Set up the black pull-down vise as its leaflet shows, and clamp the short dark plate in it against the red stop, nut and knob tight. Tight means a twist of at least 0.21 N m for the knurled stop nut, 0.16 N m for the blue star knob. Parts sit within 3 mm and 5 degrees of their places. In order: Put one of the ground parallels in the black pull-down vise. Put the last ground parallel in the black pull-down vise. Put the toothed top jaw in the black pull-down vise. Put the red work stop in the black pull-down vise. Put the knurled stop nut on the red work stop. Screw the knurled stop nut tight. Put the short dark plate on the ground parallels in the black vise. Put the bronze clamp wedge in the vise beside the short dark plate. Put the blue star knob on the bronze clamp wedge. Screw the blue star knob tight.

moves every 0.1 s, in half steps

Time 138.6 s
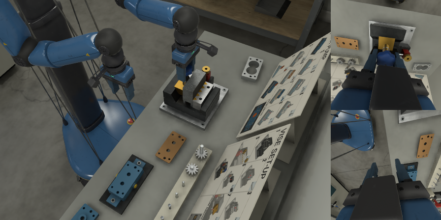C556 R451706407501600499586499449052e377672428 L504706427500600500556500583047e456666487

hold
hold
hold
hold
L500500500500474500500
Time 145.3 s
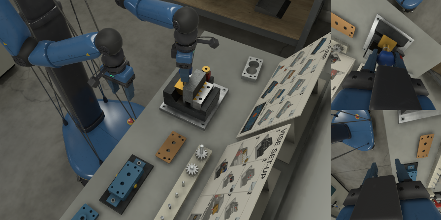C556 R451706407501600499586499449052e377672428 L504706427500600500518500598047e456666487

L500500500500568500500
hold
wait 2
L500500500500500500515
L500500500500500500508
hold
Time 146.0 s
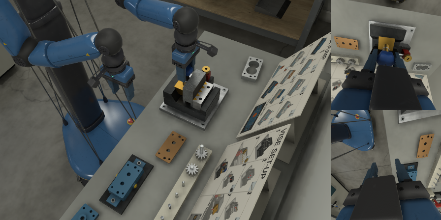C556 R451706407501600499586499449052e377672428 L504706427500600500556500583047e456666487

hold
hold
hold
hold
hold
L500500500500474500500
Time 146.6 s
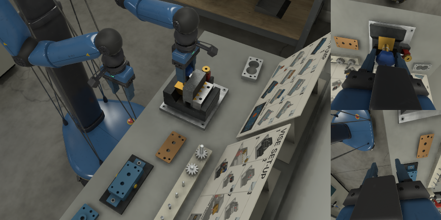C556 R451706407501600499586499449052e377672428 L504706427500600500556500583055e456666487

L500500500500428500500
L500498500500394500500
L500498500500384500500
L500500500500384500500
L498500500500384500500
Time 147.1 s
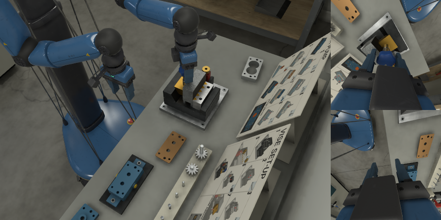C556 R451706407501600499586499449052e377672428 L504706427500600499468501595055e456666487

L498500500500384500500
L500500500500384500500
L500500500500386500500
L500498502500384500500
L500498502500384500500
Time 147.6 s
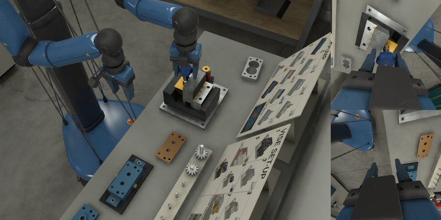C556 R451706407501600499586499449052e377672428 L504706427501600500403501525055e455666488

L500500500500384500500
L500500500500384500500
L500498500500384500500
L500498500500384500500
L500500500500384500500
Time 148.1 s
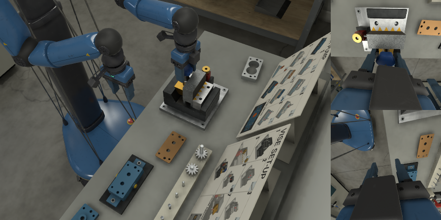C556 R451706407501600499586499449052e377672428 L504706427501600500443501418055e456666487

L500500500500384500500
L500500500500384500500
L498500500500384500500
L498500500500384500500
L500500500500384500500
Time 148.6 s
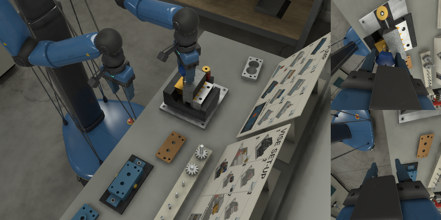C556 R451706407501600499586499449052e377672428 L504706427500600501538501408055e456666487

L500498502500384500500
L500498500500384498500
L500500500500384498500
L498500500500384500500
L498500500500384500500
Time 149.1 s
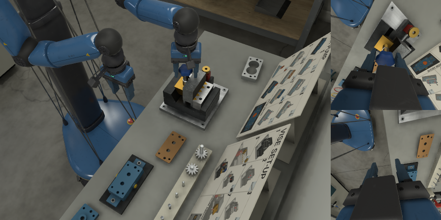C556 R451706407501600499586499449052e377672428 L504706427499600501600500504055e456666487

L500500500500410500500
L500500500500458500500
hold
hold
L500498500500502500460
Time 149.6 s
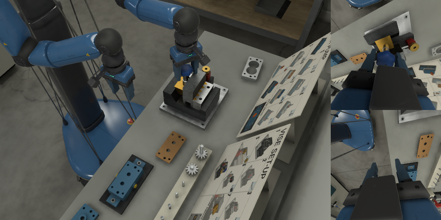C556 R451706407501600499586499449052e377672428 L504707427499600500590500544055e456666487

L500498500500500500460
L500500500500500500460
L500500502500500500460
L500500502500508500490
L500500502500550500490
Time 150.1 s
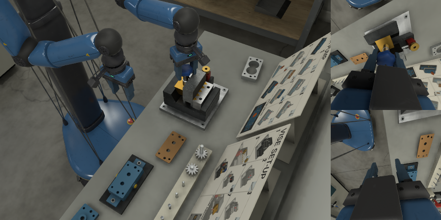C556 R451706407501600499586499449052e377672428 L504706427499600500591501541047e456666487

L500500502500594500490
L500500502500612500500
L502500502500616500500
L502500502500616500500
L502500502500616500500
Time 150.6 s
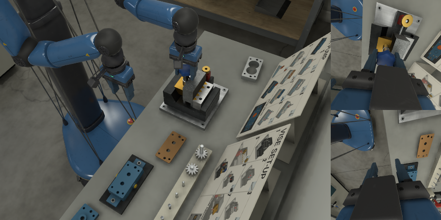C556 R451706407501600499586499449052e377672428 L504706427500600501584500445047e456666487

L502500502500616500500
L502500500500616500500
L502500500500616500500
L504500500500616502500
L504500500500616502500
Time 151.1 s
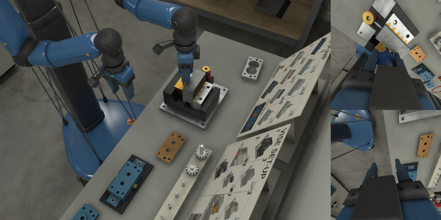C556 R451706407501600499586499449052e377672428 L504706427500600500488501401047e455666487

L504500500500616500500
L504500500500616500500
L504500498500616500500
L504500498498616500500
L502500498498616500500
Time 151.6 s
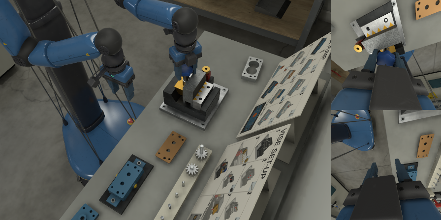C556 R451706407501600499586499449052e377672428 L504707427500600500406501466047e455666488

L502500498500616500500
L502500498500616500500
L502500498500616500500
L502500498500616500500
L500500498500616502500
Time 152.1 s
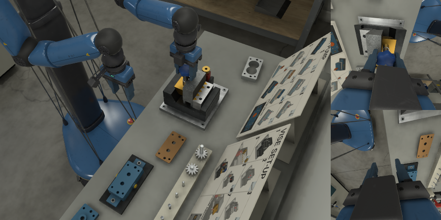C556 R451706407501600499586499449052e377672428 L504707427501600500428501569047e455666488

L500500498500616502500
L500500498500616500500
L500500498500616500500
L500500500500616500500
L500500500500608500500
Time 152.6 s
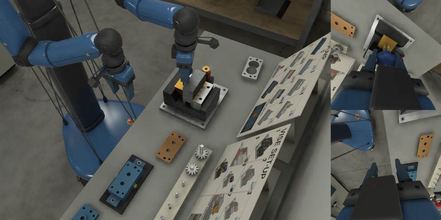C556 R451706407501600499586499449052e377672428 L504707427500600499519501598047e456666488

L500500500500566500500
L500500500500524500500
hold
hold
L500500500500498500515
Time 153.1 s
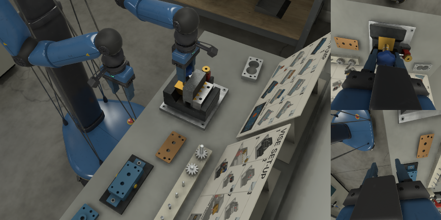C556 R451706407501600499586499449052e377672428 L504707427500600500557501582047e456666487

L500500500500498500508
L500500500500500500500
hold
hold
hold
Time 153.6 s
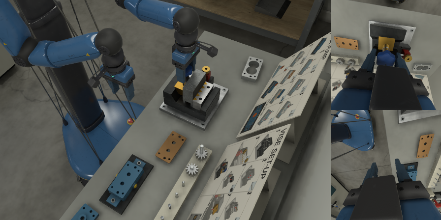C556 R451706407501600499586499449052e377672428 L504707427500600500556501583055e456666487

L500500500500492500500
L498498500500452500500
L498498500500408500500
L500500500500390500500
L500500500500386500500
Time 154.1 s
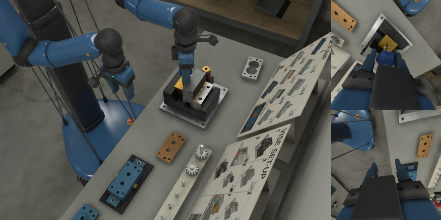C556 R451706407501600499586499449052e377672428 L504707427500600499491501600055e456666488

L500500502500386500500
L500500502500386500500
L500500500500386500500
L500498500500386500500
L500498500500386500500
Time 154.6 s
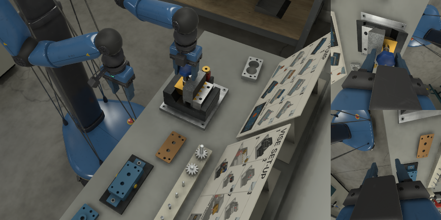C556 R451706407501600499586499449052e377672428 L504707427501600499408501538055e455666488

L500500500500386500500
L500500500500386500500
L500498500500394500500
L500498500500434500500
L500500500500476500500
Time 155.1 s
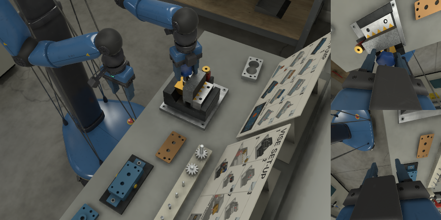C556 R451706407501600499586499449052e377672428 L504707427501600500409501458055e455666488

hold
hold
L498500500500502500460
L498500500500502500460
L500500500500500500460
L500498500500500500460
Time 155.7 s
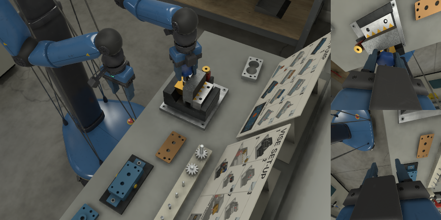C556 R451706407501600499586499449052e377672428 L504707427501600500410501457047e455666488

L500498502500508500490
L500498500500546500490
L500500500500588500490
L500500500500606500500
L502500502500608500500
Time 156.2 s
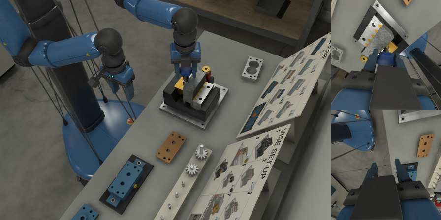C556 R451706407501600499586499449052e377672428 L504707427501600500401501511047e455666488

L502500502500610500500
L502500500500610500500
L502500500500610500500
L502500500500610500500
L502500500500608500500
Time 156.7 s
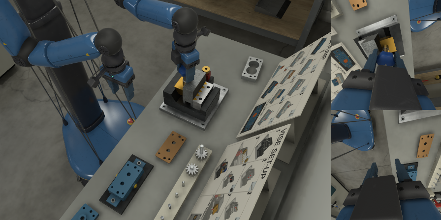C556 R451706407501600499586499449052e377672428 L504707427500600499450501587047e455666488

L502500500500602500500
L502498500500564500500
hold
hold
L504498500500502500500
hold
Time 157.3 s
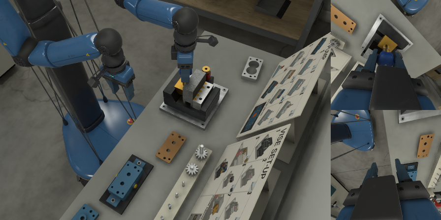C556 R451706407501600499586499449052e377672428 L504707427500600499507501600047e455666488

hold
L504498500500510500500
L504498500500518500500
L502498500500514500500
hold
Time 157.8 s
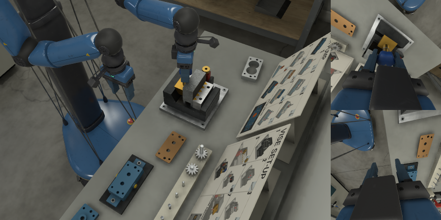C556 R451706407501600499586499449052e377672428 L504707427499600499514501599047e456666488

hold
L500498500500504500514
L500498500500504500508
hold
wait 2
L500500500
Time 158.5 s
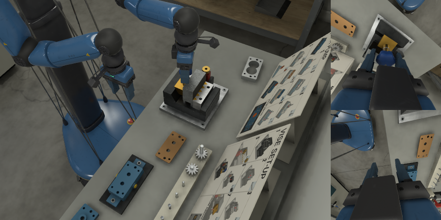C556 R451706407501600499586499449052e377672428 L504707427499600499516501599055e456666488

L500498500498500498500
L500486500489500489500
L498468502481500481500
L498440504483500485500
L501422508489500491539
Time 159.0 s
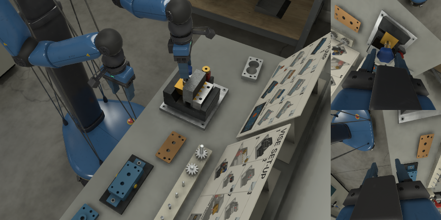C556 R451706407501600500586499449052e377672428 L504702427508599490516509598055e452668492

L504428524494498494500
L505448546496494496500
L509480570498490496500
L511506591500488498500
L512520603502488500500
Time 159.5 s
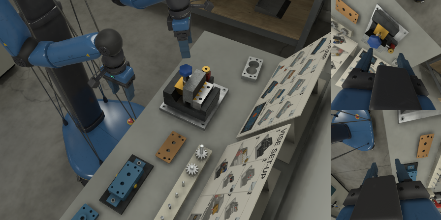C556 R451706407501600500586499449052e377672428 L506689442514598485510513599079e448670500

L512526605504488500500
L512530605506486502500
L511532601506486504500
L511532589506488506500
L509530572508492505500
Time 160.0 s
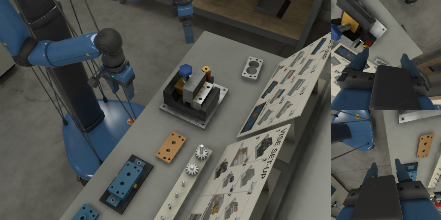C556 R451706407501600499586499449052e377672428 L509696468514599490499510599094e439672511

L506526548509494509500
L504518526509496511500
L503508510505498508500
hold
hold
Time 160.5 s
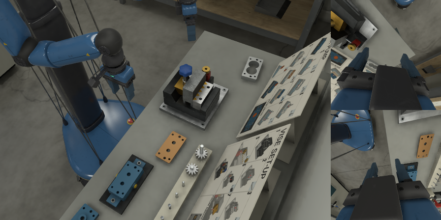C556 R451706407501600499586499449052e377672428 L511701476507600496495505600094e440672511

hold
hold
hold
hold
hold
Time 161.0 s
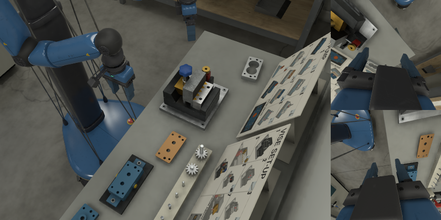C556 R451706407501600499586499449052e377672428 L510701477507600496495505600094e440672511

hold
hold
hold
hold
hold
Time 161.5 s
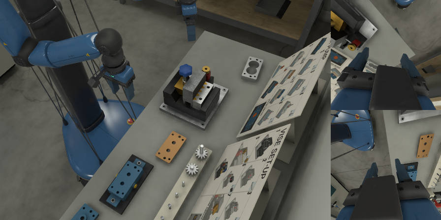C556 R451706407501600499586499449052e377672428 L510701476507600496495505600094e440672511

done
